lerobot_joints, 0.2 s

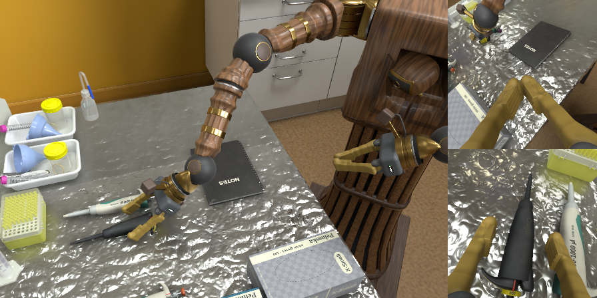R joints 93 29 29 51 54 36 113, 697 -508 32, 60 -56 -57, -68 -73 0, 64. L joints 127 6 38 105 80 -20 36, 450 -111 199, 11 -84 -52, -99 -13 0, 0. Torso joints 325. Camera 1089 -89 788, -65 -31 -69, -45 89 2
{"right_j1.pos": 93.2, "right_j2.pos": 28.8, "right_j3.pos": 29.5, "right_j4.pos": 50.9, "right_j5.pos": 54.5, "right_j6.pos": 35.7, "right_j7.pos": 112.6, "right_grip.pos": 64, "left_j1.pos": 126.9, "left_j2.pos": 5.6, "left_j3.pos": 38.3, "left_j4.pos": 104.7, "left_j5.pos": 79.7, "left_j6.pos": -20.3, "left_j7.pos": 35.9, "left_grip.pos": 0, "t1.pos": 324.7}

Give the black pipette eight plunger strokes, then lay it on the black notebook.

{"right_j1.pos": 91.1, "right_j2.pos": 28.0, "right_j3.pos": 29.8, "right_j4.pos": 47.9, "right_j5.pos": 55.6, "right_j6.pos": 34.5, "right_j7.pos": 111.5, "right_grip.pos": 64, "left_j1.pos": 126.9, "left_j2.pos": 5.6, "left_j3.pos": 38.2, "left_j4.pos": 104.7, "left_j5.pos": 79.7, "left_j6.pos": -20.3, "left_j7.pos": 35.9, "left_grip.pos": 0, "t1.pos": 324.7}
